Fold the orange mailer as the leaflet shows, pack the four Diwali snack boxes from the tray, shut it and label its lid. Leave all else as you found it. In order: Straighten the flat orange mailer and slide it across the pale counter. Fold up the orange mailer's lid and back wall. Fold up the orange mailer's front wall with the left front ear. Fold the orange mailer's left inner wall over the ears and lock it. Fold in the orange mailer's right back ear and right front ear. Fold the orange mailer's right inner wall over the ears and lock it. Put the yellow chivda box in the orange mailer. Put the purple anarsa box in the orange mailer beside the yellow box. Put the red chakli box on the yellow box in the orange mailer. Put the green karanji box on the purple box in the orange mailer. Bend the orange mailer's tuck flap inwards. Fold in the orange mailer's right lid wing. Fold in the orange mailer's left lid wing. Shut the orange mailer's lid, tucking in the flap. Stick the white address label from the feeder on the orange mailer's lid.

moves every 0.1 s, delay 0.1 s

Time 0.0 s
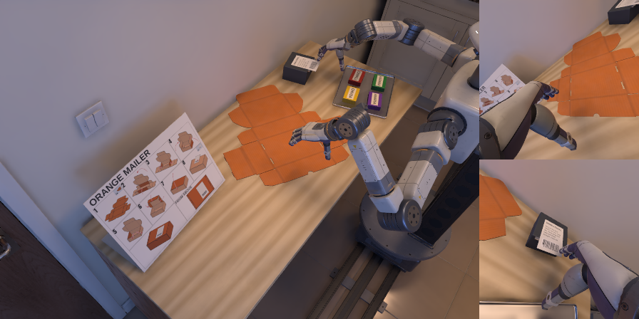C552 R598752583500600500424500565096t515488623i521606624m504606625r487607622l472604602e685730609 L556729443500600500576500435096t515512623i521394624m504394625r487393622l472396602e614738385

hold
R500498500 L500499500
R500494500e500495500 L500495500e500495500
R500489500e500489500 L500488500e500488500
R500483500e500482500 L500482500e500482500
R500479500e500479500 L500478500e500479500
R500474500e500476500 L500474500e499476501
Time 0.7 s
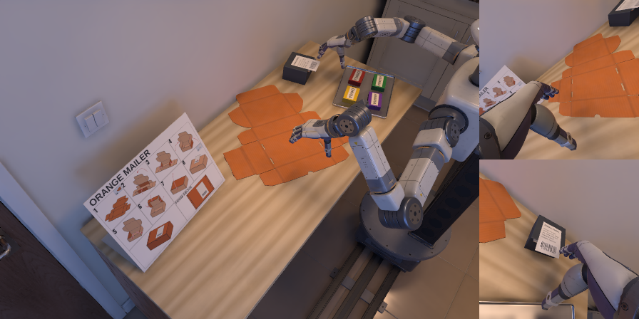C552 R598747583500600500424500565096t515488623i521606624m504606625r487607622l472604602e685726609 L556724443500600500576500435096t515512623i521394624m504394625r487393622l472396602e614734385

R500471500e499474499 L500472500e498474501
R500473500e500475500 L500474500e499475501
R500477500e500477500 L500477500e500477500
R500477500e500476500 L500477500e500477500
R500478500e500477500 L500478500e500477500
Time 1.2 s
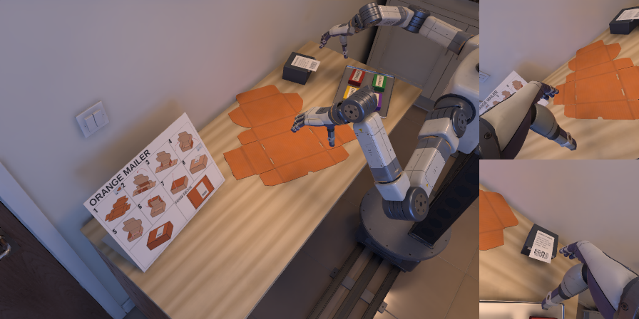C552 R598734583500600500424500565096t515488623i521606624m504606625r487607622l472604602e684714608 L556711443500600500576500435096t515512623i521394624m504394625r487393622l472396602e613722385

R500478500e500478500 L500478500e500478500
R500479500e500479500 L500479500e500479500
R500480500e500479500 L500480500e500479500
R500481500e500480500 L500481500e501480500
R500479500e500479500 L500479500e501479500
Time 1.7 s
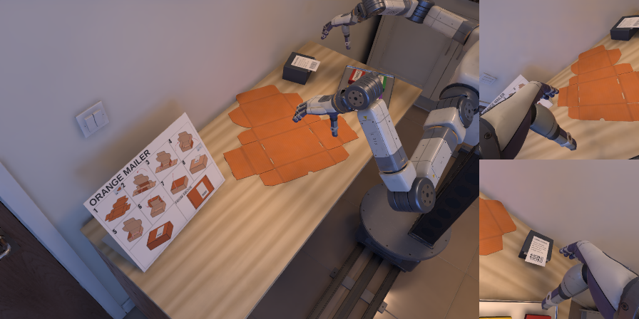C552 R598723583500600500424500565096t515488623i521606624m504606625r487607622l472604602e684702608 L556700443500600500576500435096t515512623i521394624m504394625r487393622l472396602e613710385

R500476500e500477500 L500476500e500477500
R500477500e500477500 L500477500e500477500
R500478500e500478500 L500478500e500478500
R500478500e500478500 L500478500e500478500
R500478500e500478500 L500478500e501478500
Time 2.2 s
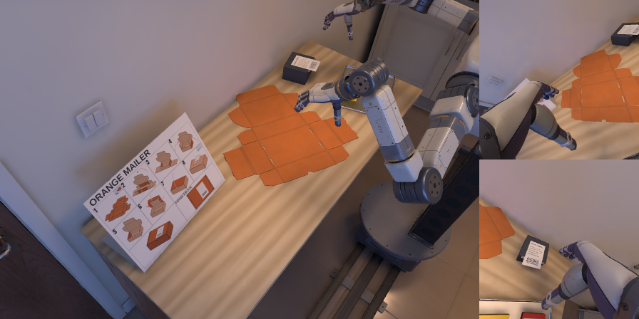C552 R598712583500600500424500565096t515488623i521606624m504606625r487607622l472604602e684691608 L556689443500600500576500435096t515512623i521394624m504394625r487393622l472396602e613699385

R500478500e500477500 L500478500e501477499
R500479500e500479500 L500479500e501479500
R500483500e501481501 L500483500e502481499
R500489500e501486501 L500489500e502486499
R500496500 L500496500e502494499
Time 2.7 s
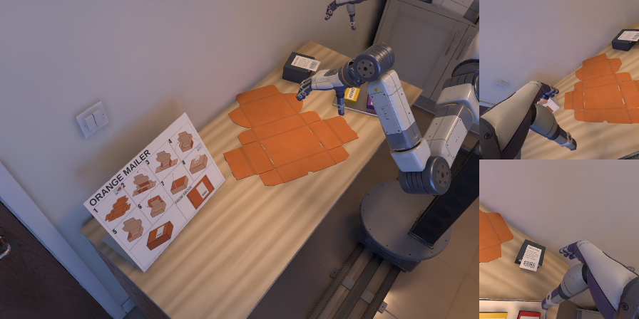C552 R598701583500600500424500565096t515488623i521606624m504606625r487607622l472604602e685680609 L556678443500600500576500435096t515512623i521394624m504394625r487393622l472396602e614688385

hold
hold
hold
hold
hold
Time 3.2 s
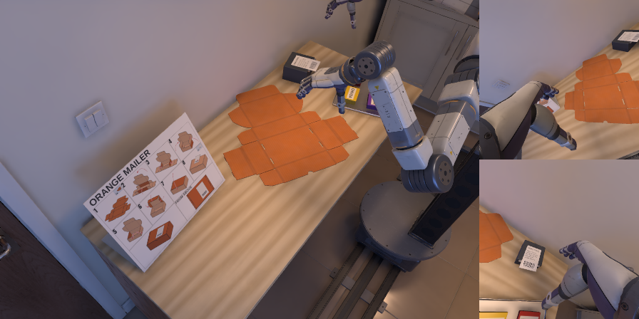C552 R598700583500600500424500565096t515488623i521606624m504606625r487607622l472604602e685678609 L556677443500600500576500435096t515512623i521394624m504394625r487393622l472396602e614687385

R500497500 L500497500
R500492500e500494500 L500492500e500492500
R500486500e500487500 L500486500e501486499
R500481500e500481500 L500481500e501480499
R501477500e500479500 L501478500e499479501
R500472500e499475499 L500472500e497475502
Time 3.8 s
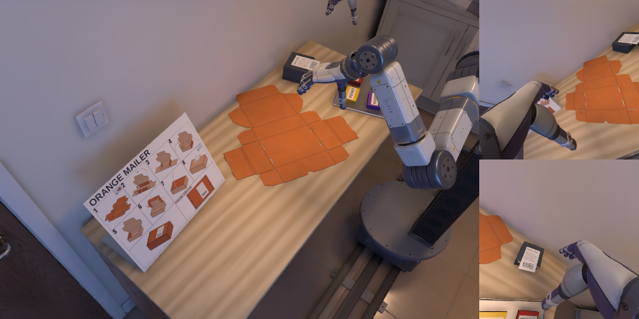C552 R598695583500600500424500565096t515488623i521606624m504606625r487607622l472604602e685674609 L556672443500600500576500435096t515512623i521394624m504394625r487393622l472396602e614682385

R500473500e499474500 L500473500e498475501
R500478500e500477500 L500477500e500478500
R500478500e500478500 L500478500e500478500
R500477500e500477500 L500477499e500477500
R500477500e500478500 L500478500e501478500
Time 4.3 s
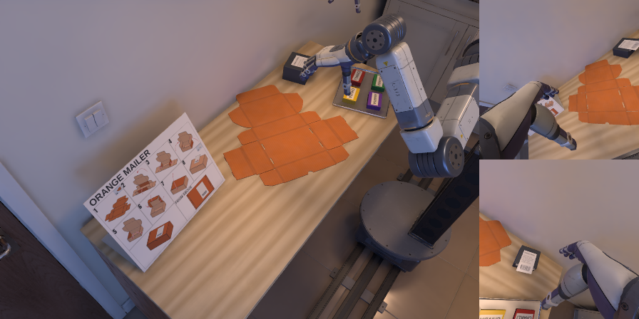C552 R598683583500600500424500565096t515488623i521606624m504606625r487607622l472604602e685662609 L556660443500600500576500435096t515512623i521394624m504394625r487393622l472396602e613670385

R500477500e500478500 L500478500e500478500
R500478499e500478500 L500478500e500477500
R500479500e500478500 L500479500e501478500
R500478500e500478500 L500477500e500478500
R500476500e500477500 L500476500e500477500
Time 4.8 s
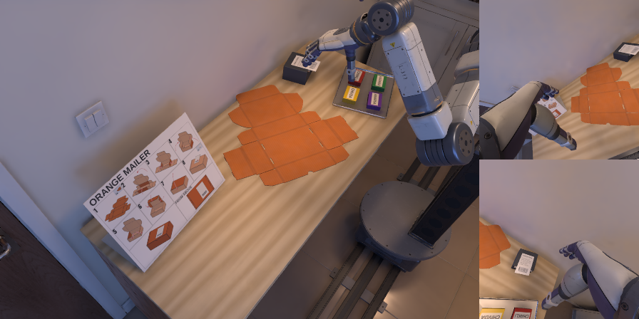C552 R598671583500600500424500565096t515488623i521606624m504606625r487607622l472604602e684650608 L556648443500600500576500435096t515512623i521394624m504394625r487393622l472396602e613658385

R500477500e500477500 L500477500e500477500
R500478500e500477500 L500478500e500478500
R500478500e500478500 L500478500e500478500
R500478500e500478500 L500478500e500478500
R500478500e500478500 L500478500e500478500
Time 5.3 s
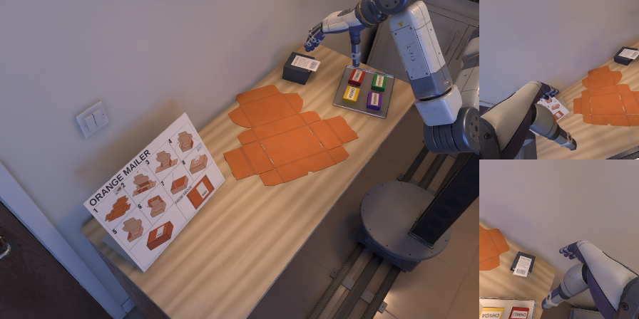C552 R598660583500600500424500565096t515488623i521606624m504606625r487607622l472604602e684639608 L556637443500600500576500435096t515512623i521394624m504394625r487393622l472396602e613647385

R500479500e500478500 L500479500e501478500
R500480500e501479501 L500481500e502479499
R500485500e501482501 L500485500e503481498
R500490500e501488501 L500490500e502488499
Le500496500
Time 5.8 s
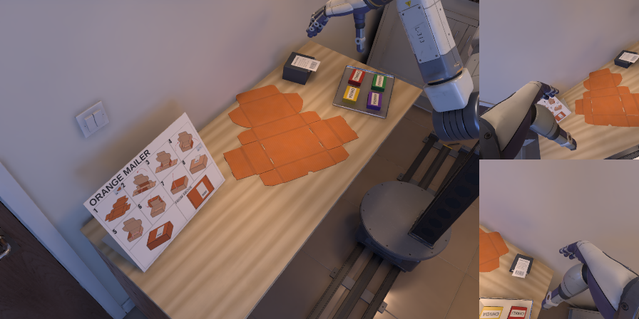C552 R598649583500600500424500565096t515488623i521606624m504606625r487607622l472604602e685628609 L556627443500600500576500435096t515512623i521394624m504394625r487393622l472396602e614636385

hold
hold
hold
hold
hold
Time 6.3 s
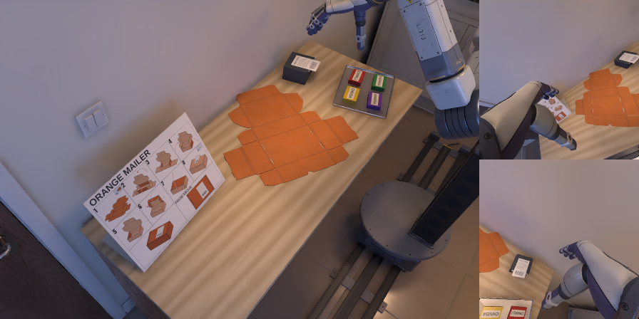C552 R598649583500600500424500565096t515488623i521606624m504606625r487607622l472604602e685627609 L556626443500600500576500435096t515512623i521394624m504394625r487393622l472396602e614635385

B500503500
L500499500 B500510500
B500521500
B500531500
B500541500
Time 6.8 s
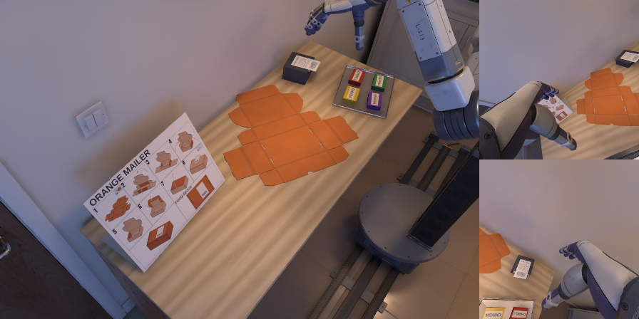C552 R596649580500600500424500565096t515488623i521606624m504606625r487607622l472604602e682627606 L554625440500600500576500435096t515512623i521394624m504394625r487393622l472396602e611635382

B500549501
B500556501
B500561500
B500565500
B500568500
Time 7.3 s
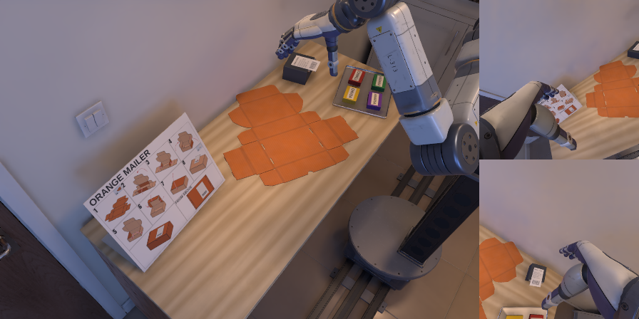C552 R576649556500600500424500565096t515488623i521606624m504606625r487607622l472604602e664627585 L534625416500600500576500435096t515512623i521394624m504394625r487393622l472396602e594635361

B499569501
B499569501
B500567501
B501562500
B500557500
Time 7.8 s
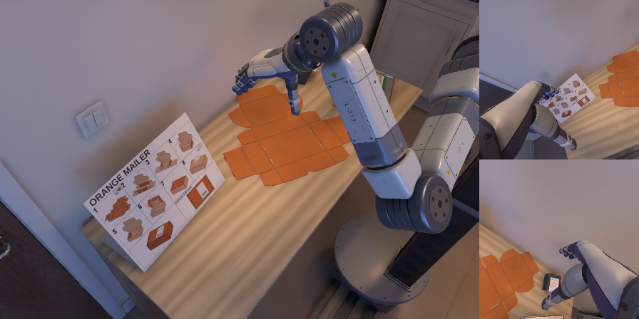C552 R552648527500600500424500564096t515488623i521606624m504606625r487607622l472604602e641627557 L510626387500600500576500436096t515512623i521394624m504394625r487393622l472396602e571635333

B500550500
B500542500
B500533500
B500523501
B500513501
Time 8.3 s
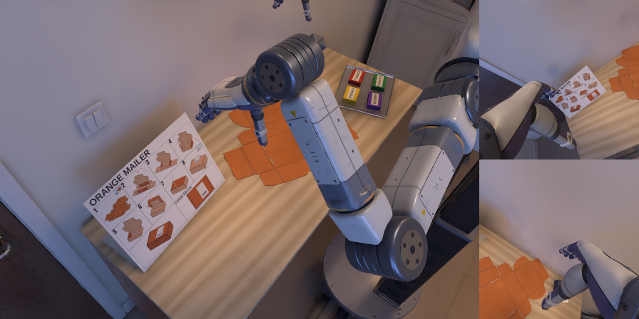C552 R537648510500600500424500564096t515488623i521606624m504606625r487607622l472604602e624627538 L495626369500600500576500435096t515512623i521394624m504394625r487393622l472396602e554635314

hold
hold
hold
hold
hold
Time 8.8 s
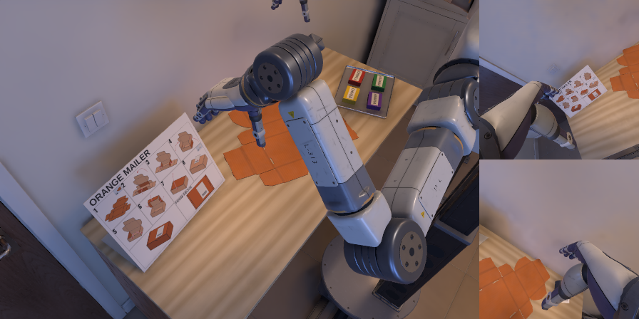C552 R537648510500600500423500564096t515488623i521606624m504606625r487607622l472604602e622627535 L495625369500600500576500436096t515512623i521394624m504394625r487393622l472396602e553635311

hold
hold
hold
hold
hold
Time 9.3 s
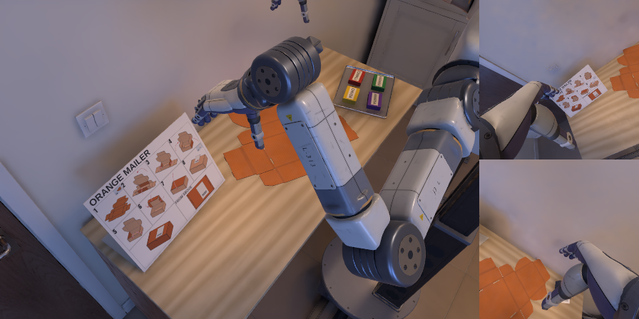C552 R536649509500600500423500564096t515488623i521606624m504606625r487607622l472604602e622627535 L494626368500600500576500436096t515512623i521394624m504394625r487393622l472396602e552635311

hold
L499501499
L497505497
L495512494500498500500
L492520489500497500500
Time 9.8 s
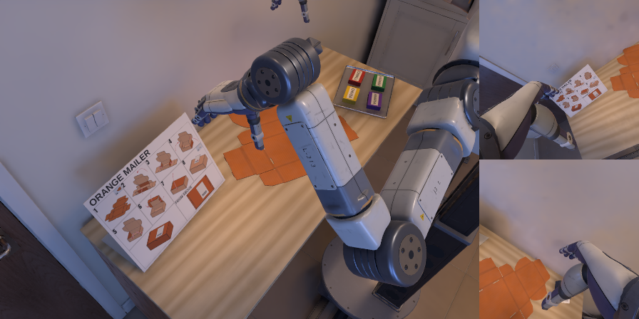C552 R536648509500600500423500564096t515488623i521606624m504606625r487607622l472604602e622627535 L494627368500600500577500436096t515512623i521394624m504394625r487393622l472396602e553635311

L490530485500496500500e512521496
L488542482500496500500e514527497
L487553481501495500500e519534497
L488563481500496499500e522538499
L491572485500497499500e524543503
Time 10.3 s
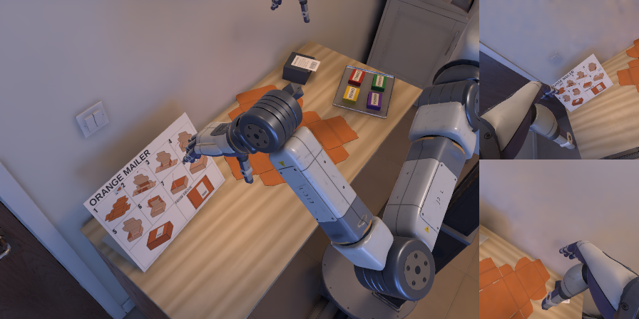C552 R536649509500600500423500564096t515488623i521606624m504606625r487607622l472604602e622627535 L488647360501600501581500442096t515512623i521394624m504394625r487393622l472396602e559646309

L495581493e527548507
L500590503500500499500e528552513
L505592515501503499500e527553519
L510591529502505500500e527553525
L516589543502508501500e527553531
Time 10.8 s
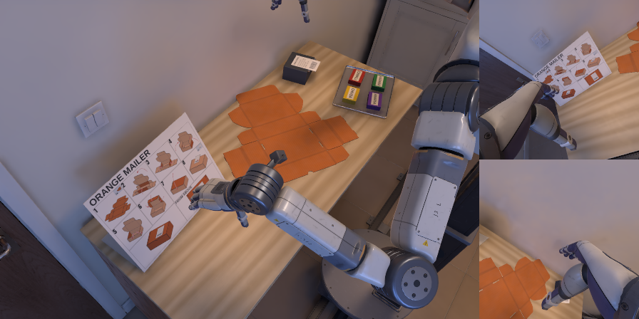C552 R536648509500600500423500564096t515488623i521606624m504606625r487607622l472604602e622627535 L487685359503600501581498442096t515512623i521394624m504394625r487393622l472396602e572670314

L521583558503510502500e526550537
L524572570504512503500e524546541
L527559580505513505500e522541544
L529547586506514506500e520536546
L530533588507514507500e519530545
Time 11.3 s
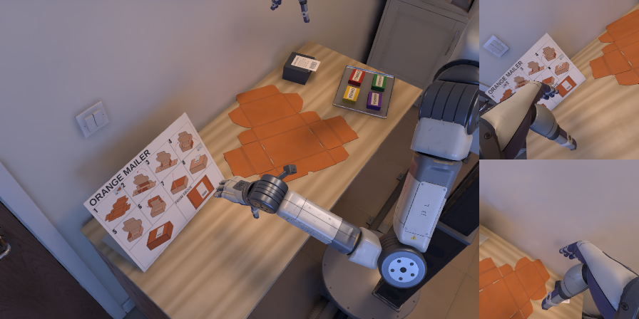C552 R536648509500600500423500564096t515488623i521606624m504606625r487607622l472604602e622627535 L499727394499600507568506427096t515512623i521394624m504394625r487393622l472396602e585695332

L530521584508513507500e516525543
L528511577507511507500e514519539
L524504567507510507500e511514534
L520499555506508506500e509510527
L516497539505506505500e507507519
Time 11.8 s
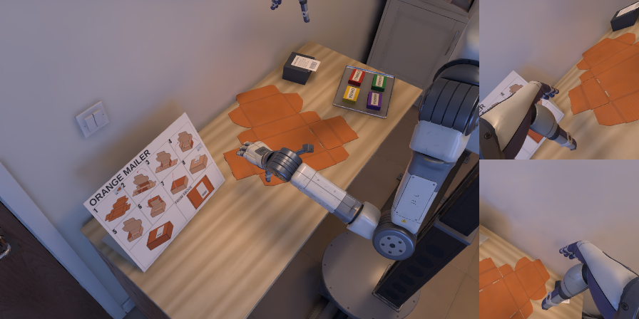C552 R536648509500600500423500564096t515488623i521606624m504606625r487607622l472604602e622627535 L513735434490597520549523416096t515512623i521394624m504394625r487393622l472396602e592706353

L510497524503504503500
L504499510
L500500502
hold
hold
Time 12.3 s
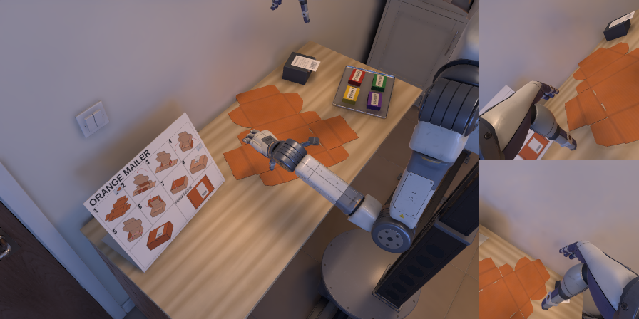C552 R536648509500600500423500564096t515488623i521606624m504606625r487607622l472604602e622627535 L517734442487596524544527415096t515512623i521394624m504394625r487393622l472396602e594708359

hold
R504507501500499500500t500509501i500491501m500491500r500491500l500493504 L498506501t500491501i500509501m500509500r500510500l500507504
R508515502500498499500t500512501i500488501m500488500r500488500l500491505 L496513503t500489501i500512501m500512500r500512500l500509505
R514528505499496498500t500513501i500486501m500488500r500488500l500491504 L492524507t500487501i500514501m500512500r500512500l501509504
R519538507498495497500t500512500i500489500m500488500r500488500l501490504 L489532509t500488500i500511500m500512500r500512500l501510504
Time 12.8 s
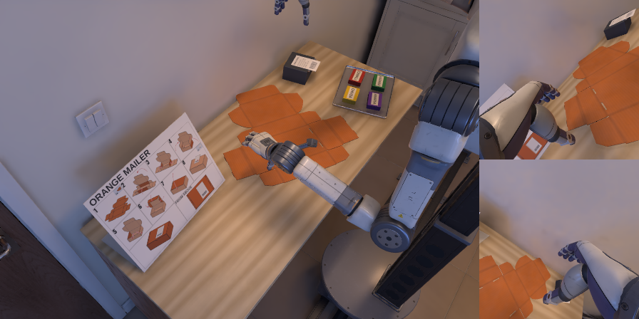C552 R538652509501600500422501563083t515498624i521595626m504597625r488597622l472597606e624629536 L515737443487596524545527415084t515503624i521405625m504403625r488403622l472403606e594708359

R523547508498494497500t500512500i500489500m500488500r500488500l501492503 L489538510t500488500i500511500m500512500r500512500l500508503
R525549508498493497500t500512500i500489500m500488500r500488500l500490502 L489539510t500488500i500511500m500512500r500512500l500510502
R525550508499492497500t500502500i500501500m500499500r500495500l500494501e531523513 L491536508501499500500t500498500i500499500m500501500r500505500l500506500e494502513
R526550508499493496500t500511500i500496500m500498500r500495500l500494500 L493530505t500489500i500504500m500502500r500505500l500506500
R526551508498493496500t500503500i500496500m500495500r500496500l500498499 L496522503t500497500i500504500m500505500r500504500l500502500
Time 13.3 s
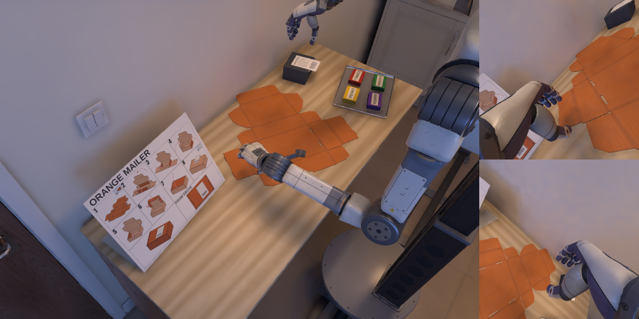C552 R550676513506600498416506553058t515511624i521584626m504584625r488582622l472584610e637642543 L510756448488596525545528415058t515489624i521416626m504416625r488418622l473416609e589709364

R526550507498493497500i500496500m500495500l500497499 L497514502t500497500i500504500m500505500l500503500
R526551507498493497500t500499500i500497500m500495500 L498507502t500501500m500502500
R526550508499493497500t501514498i500493499m500498499l500499500 Lt501485498i500507499m500503499
R526551508498493496500t500500499i500499500m500499500e530515503 Lt500500499i500501500m500501500
R526551508498492496500t500498500e528512502 Lt500491498i500506499m500504499
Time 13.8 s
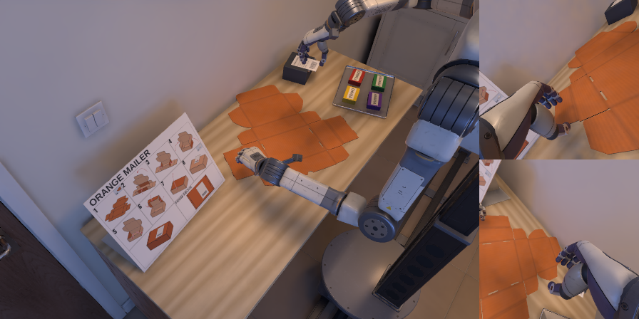C552 R563701517512599496410513542040t516521624i521575625m504578625r488578622l473581609e653653545 L509761449487596525545528415041t516479624i521424625m504422625r488422622l473420609e588709366

R525550508498493497500i500503500 Lt499507500i500498500m500500501
R524549508499493497500 Lt500505501
R524547507499494497500 Lm500499500
R522544506499494497500
R520540506499495498500
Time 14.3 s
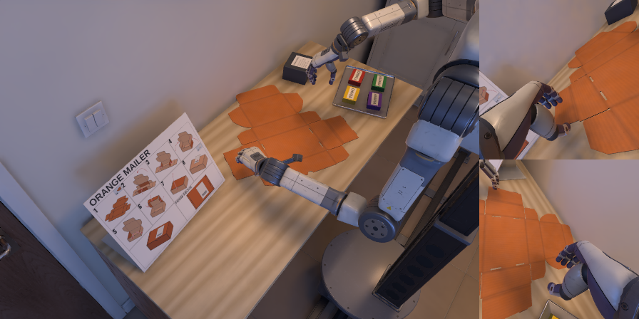C552 R576726520519598495407520530047t515516624i521578625m504578625r488578622l473581609e666660545 L509761449487596525545528415047t515484624i521423625m504422625r488422622l473420609e588709366

R519537506499496498500
R518535506499497498500e511505498
R518535505499496499500
R518535506499496499500
R518535505499496498500
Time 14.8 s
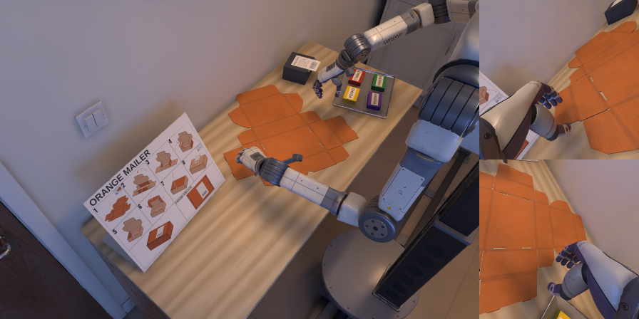C552 R586745523522597495405523523047t515516624i521578625m504578625r488578622l473581609e672664543 L509761449487596525545528415047t515485624i521423625m504422625r488422622l473420609e588709366

R517533505500497498500
R515531504500497499500
R511523503500497499500
R508516502
R503507501
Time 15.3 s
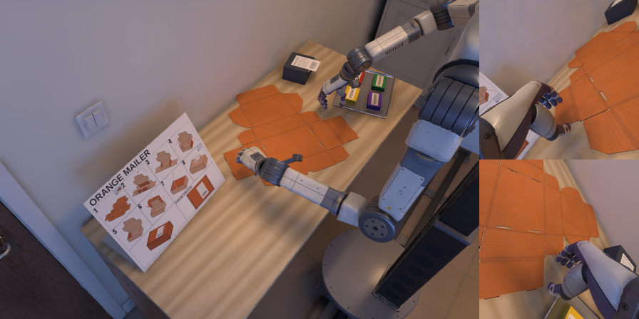C552 R593759525525597496405526518047t515516624i521578625m504578625r488578622l473581609e676668541 L509761449487596525545528415047t515485624i521423625m504422625r488422622l473420609e588709366

hold
hold
hold
Re505507496
Re511516490
Re514523485
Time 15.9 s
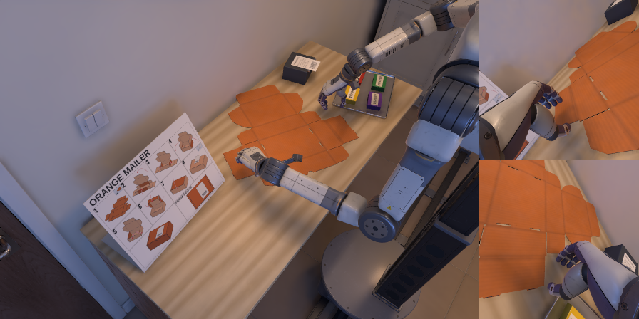C552 R594761525525597496405526517047t515516624i521578625m504578625r488578622l473581609e676669540 L509761449487596525545528415047t515485624i521423625m504422625r488422622l473420609e588709366

Re514525482
Re513525480
Re511524478
Re510525476
Re508525475
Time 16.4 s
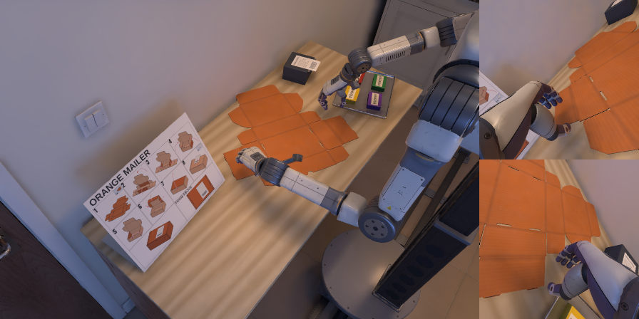C552 R594761525526597496405526517047t515516624i521578625m504578625r488578622l473581609e683681531 L509761449487596525545528415047t515485624i521423625m504422625r488422622l473420609e588709366

Re506526473
Re504526470
Re502525468
R499500500e499524466
Re497524464
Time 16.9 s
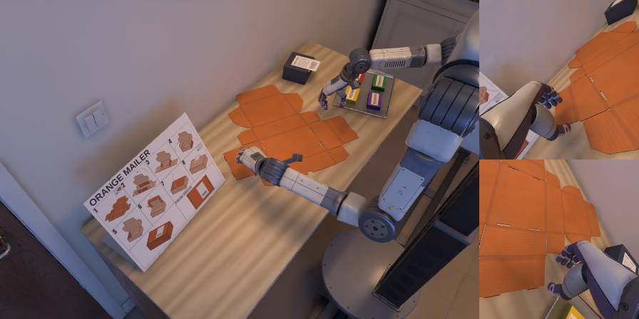C552 R594761525526597496405526517047t515516624i521578625m504578625r488578622l473581609e686694517 L509761449487596525545528415047t515485624i521423625m504422625r488422622l473420609e588709366

Re494523462
R500500500e491521461
Re488519460
Re485517460
R500500500e484513464
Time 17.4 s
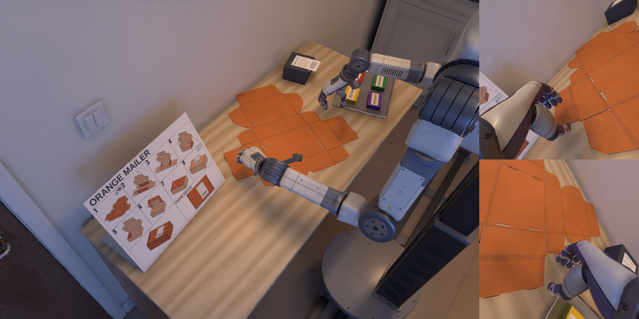C552 R594761525525597495405526517047t515516624i521578625m504578625r488578622l473581609e682705498 L509761449487596525545528415047t515485624i521423625m504422625r488422622l473420609e588709366

Re489507478
hold
hold
R500503500 L501503501
R500506500 L501506501
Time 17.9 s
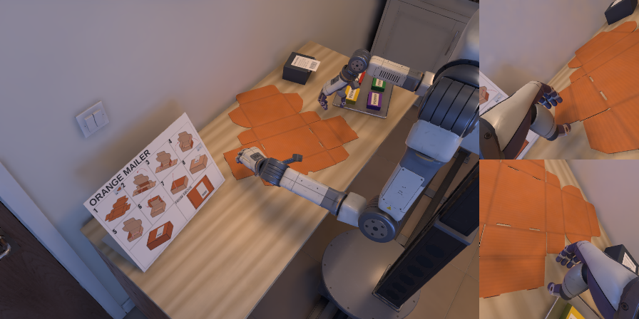C552 R594761525526597496405526517047t515516624i521578625m504578625r488578622l473581609e677709488 L509761449487596525545528415047t515485624i521423625m504422625r488422622l473420609e588709366

R500510499 L501511501
R499514498 L500514501499501500500
R499516498499500500500 L500516502
R499516499 L500515502
R499512499 L501512502500500501500
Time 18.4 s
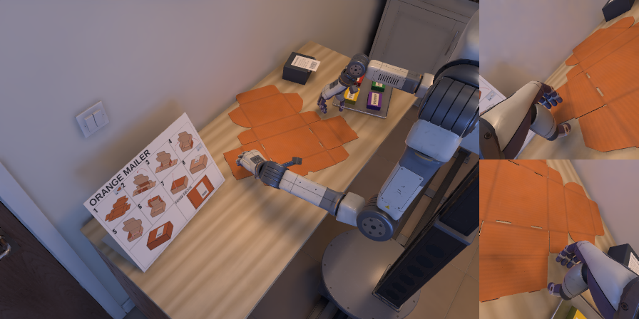C552 R594766525526596495405526517047t515516624i521578625m504578625r488578622l473581609e677709488 L509766449488596524545527415047t515485624i521423625m504422625r488422622l473420609e587709367

R499509499 L501508501
L501504500
R500502500 L500502500
L500502500
hold
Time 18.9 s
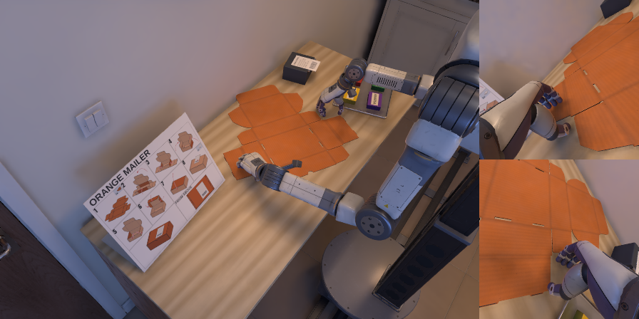C552 R593770524526597495405526517047t515516624i521578625m504578625r488578622l473581609e676709487 L509770450487596524544528415047t515484624i521423625m504422625r488422622l473420609e586709368

hold
R499501496 L502503504t499500500
R497501493 L503503508e498500502
R496502491 L504504510e497500501
R496503492e501500501 L504504509e497500500
R498502494e504499505 L507504503t503499500
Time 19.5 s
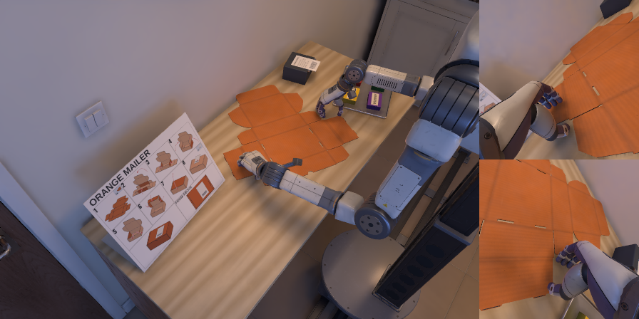C552 R593770522525597495405526517047t515516624i521577625m504578625r488578622l473581609e676709486 L510770452486596524544527415047t513484624i521423625m504422625r488422622l473420609e586709369

R500502497e506498507 L512504496
R502502498i501502501 L519504487
R504502497 L526503480t504503501
R505502496 L530503476t504505501
R504503495 L531503476t505506501
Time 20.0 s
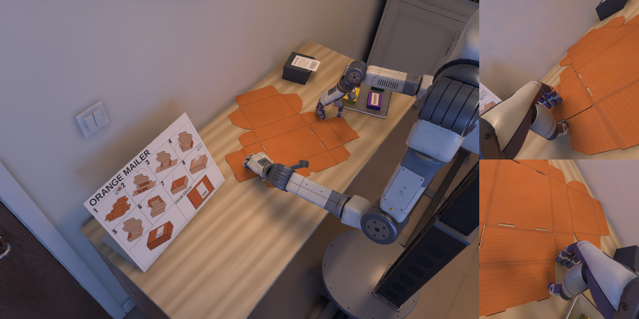C552 R592770521525597495405525517047t515516624i521577625m504578625r488578622l473581609e678709488 L516770449486596524544528415042t513480624i521423625m504422625r488422622l473420609e591709364

R503503495i501502500 L531503477t505507501
R503503495 L531503478t505507501
R503503494 L531503478t504508501
R503503493i501503501 L532503478t504508501e526491479
R503503492 L533503479t504509501
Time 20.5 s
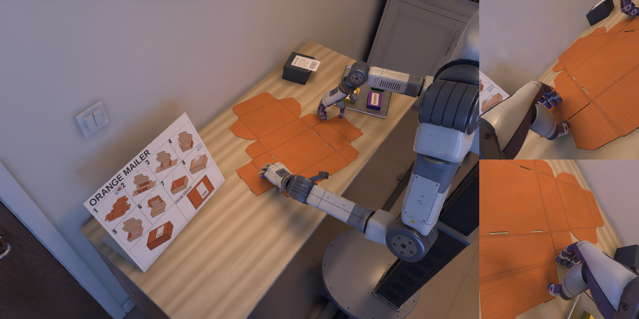C552 R594770519525597495405525518047t515516624i521577625m504578625r488578622l473581609e680709487 L531770437486596524544528415043t515481624i521423625m504422625r488422622l473420609e603706351

R502503491 L533504480
R502503491 L532504480t503509501
R501503491i502503500 L532504480
R501503491 L532504481
R501503491 L531504482
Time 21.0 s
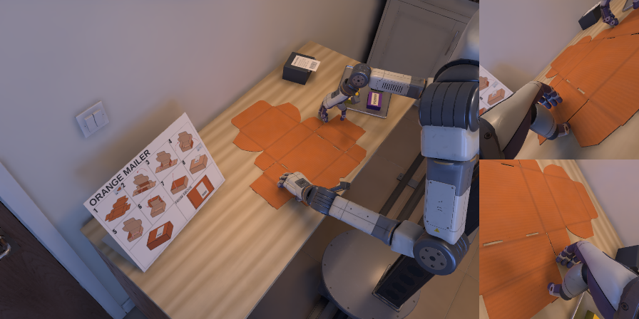C552 R594770516525597495405525518047t515516624i521577626m504578625r488578622l473581609e681709485 L546770427486596524544528415045t515483624i521423625m504422625r488422622l473420609e615700341

R501503492 L524504487t503509500
R501503494 L515505492e508493492
L508505496
hold
Lt503510501
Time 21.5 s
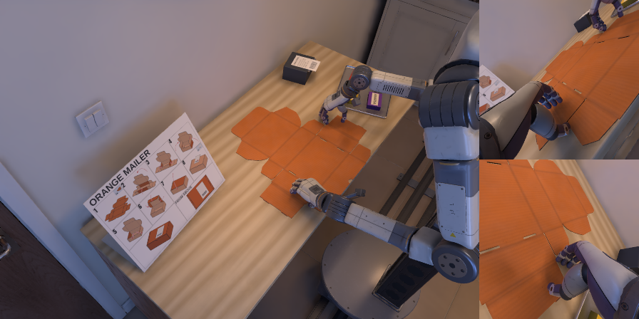C552 R595770513525597495405525518047t515516624i521578625m504578625r488578622l473581609e681710483 L555770422486596524544528415045t515483624i521423625m504422625r488422622l473420609e621695335

hold
Ri501503500
R500502500 L501503498t503511501
R498502502 L497500495
R497501505 L496493493
R496500507 L496482495
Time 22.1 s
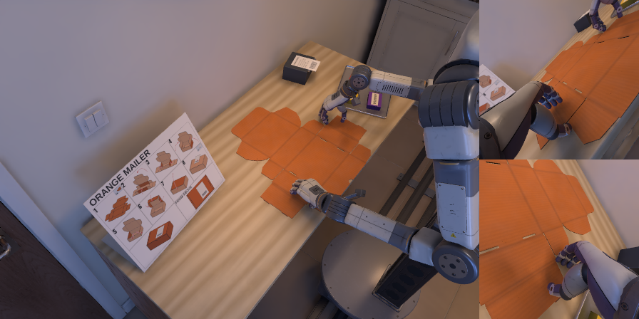C552 R594770514525597495405526517047t515516624i522577625m504578625r488578622l473581609e681710484 L554769421487596524544527415050t518488625i521423625m504422625r488422622l473420609e620695334

R497499507 L494479500499500499500t499499499
R501499507 L491487504497501498500t498493499
R505500507i499501500 L483496508493502497500t497492499
R506501507i499498500 L473499511489504495500
R505502506 L464499514485504493500t499497500
